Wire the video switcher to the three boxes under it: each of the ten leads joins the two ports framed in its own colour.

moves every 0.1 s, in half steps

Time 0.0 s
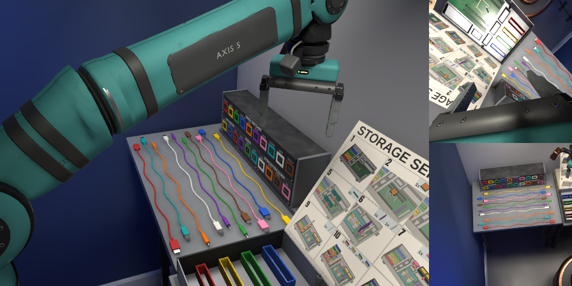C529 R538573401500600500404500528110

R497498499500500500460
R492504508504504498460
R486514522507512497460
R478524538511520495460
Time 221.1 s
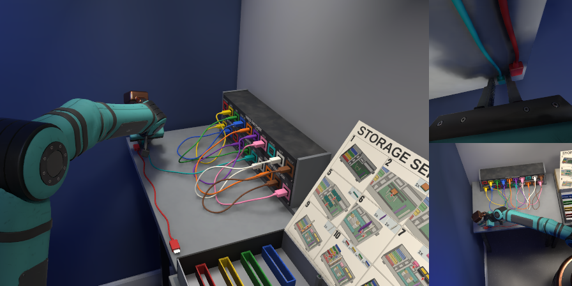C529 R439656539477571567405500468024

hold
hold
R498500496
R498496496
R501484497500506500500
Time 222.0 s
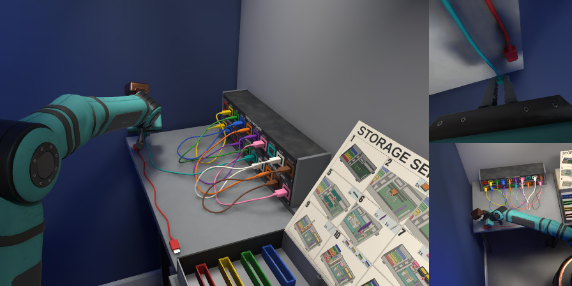C529 R441647538487571569402499483014

R538408477502544499500
R556412464502546499500
R572422450502546499500
R589432439500546500500
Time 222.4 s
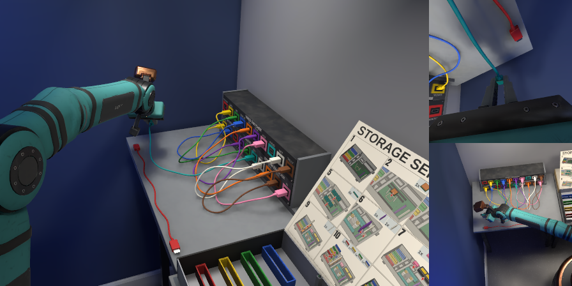C529 R451633532506570571400499509014

R599438432499546498500
R605444425499546498500
R607448422499548498500
R607456415500548500500
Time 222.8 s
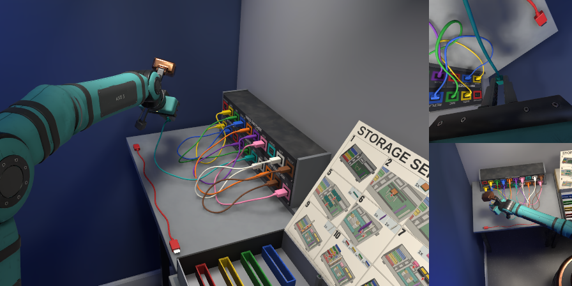C529 R468624520525571566407499536014

R605460412500548500500
R603468406499546498500
R601474402499546498500
R599482399499546498500
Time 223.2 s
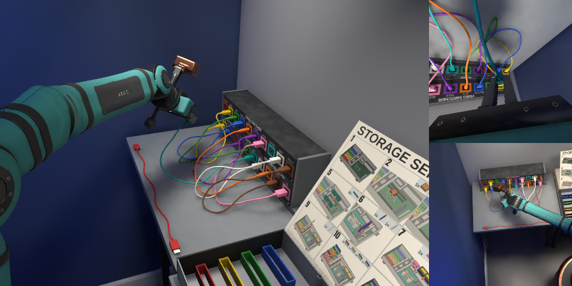C529 R486618504542570557420499559014

R598488395497546499500
R597490393497546499500
R594494392497546499500
R594494392500546500500
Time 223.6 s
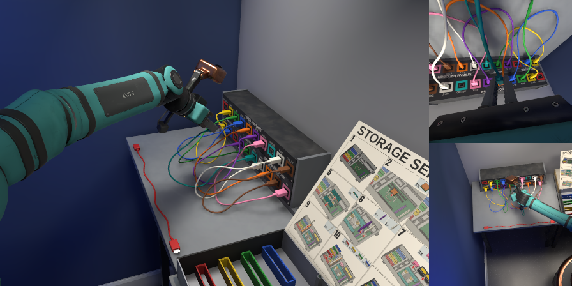C529 R502617487555571544438499579014

R594494392500546500500
R594502401498542501500
R591512414497538499500
R585528440497528499500
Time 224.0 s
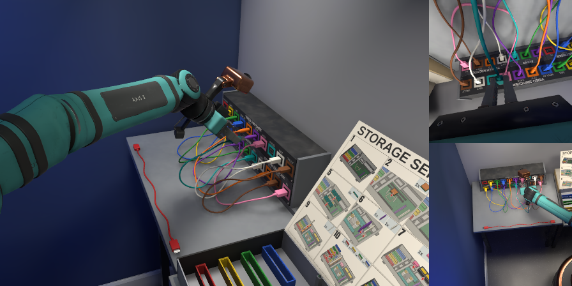C529 R518618471564571530459499591014

R578544468497518499500
R570548491
R561544504
R550526508
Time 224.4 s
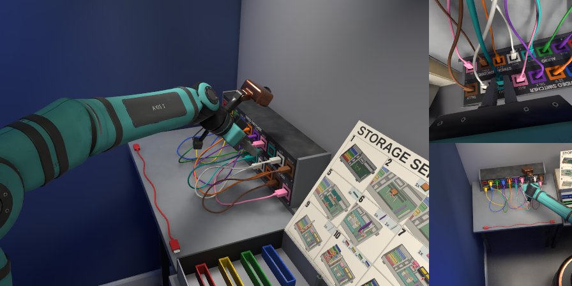C529 R530626469566571525464500593014

R539512509
R523502507
R511498504
R500496500502500499500
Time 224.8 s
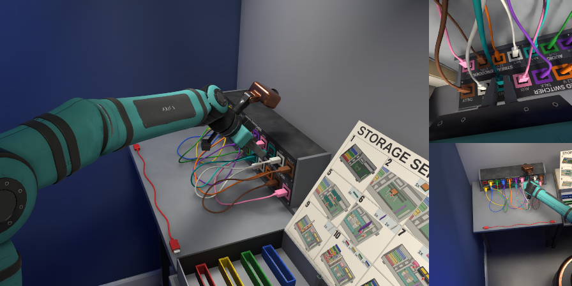C529 R535627470566571525464500593014

hold
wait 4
R496498500
hold
hold
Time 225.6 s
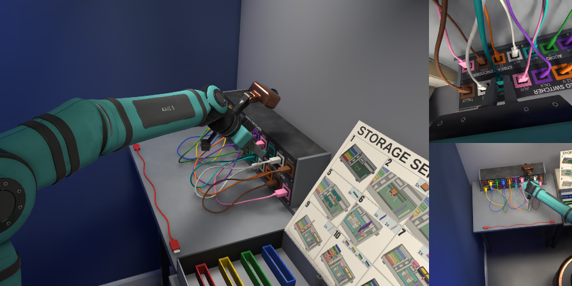C529 R534627471566571526464500593014

hold
R499496498
R503496501
R505496502
R508498503
R510498502
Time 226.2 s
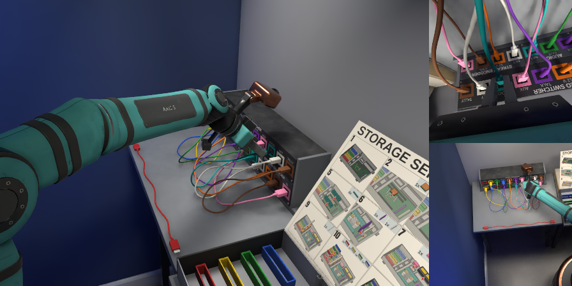C529 R535627471566571526464500593014

R510496502
R511496504
R511496504
R511498504
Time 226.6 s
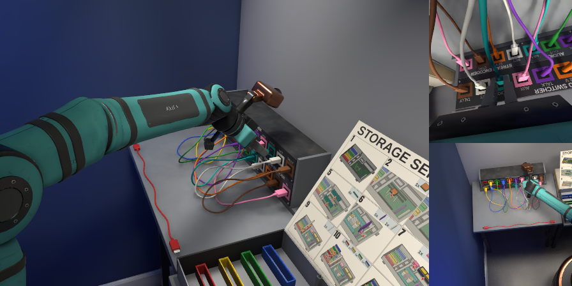C529 R537627472566571525464500593014

R513498505
R515498504499498498500
R516498506
R518498507
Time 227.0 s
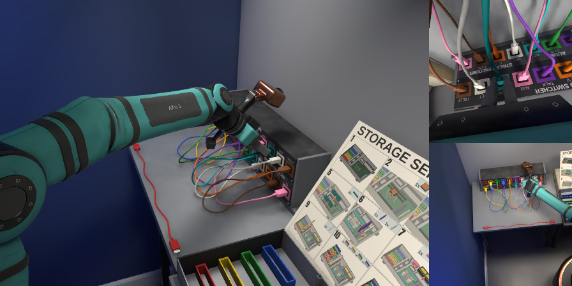C529 R538627472565572525464501593014

R521498508
R524500509
R521498508
R499498498502500499500
